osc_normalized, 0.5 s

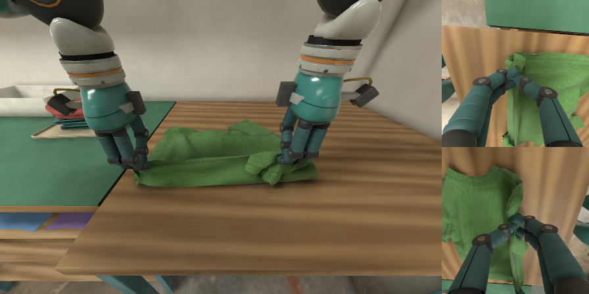R 418 -128 82, 8 0 -100, -100 -1 -8, 0, tips 0 -5 146, 12 5 147, -12 5 147. L 418 159 69, 7 0 -100, 100 1 7, 0, tips 0 4 146, 12 -3 146, -12 -7 147. Base. Head 0 36. Camera 196 0 259, 81 0 -58, 0 -100 0

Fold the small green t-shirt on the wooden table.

[0.013, 0.001, 0.003, 0.001, 0.012, 0.002, 1.00, 0.000, 0.000, 0.000, 0.000, 0.000, 0.000, 0.000, 0.000, 0.000, 0.009, 0.000, 0.011, -0.001, 0.014, -0.001, 1.00, 0.000, 0.000, 0.000, 0.000, 0.000, 0.000, 0.000, 0.000, 0.000, 0.000, 0.000, 0.000, 0.000, 0.000]
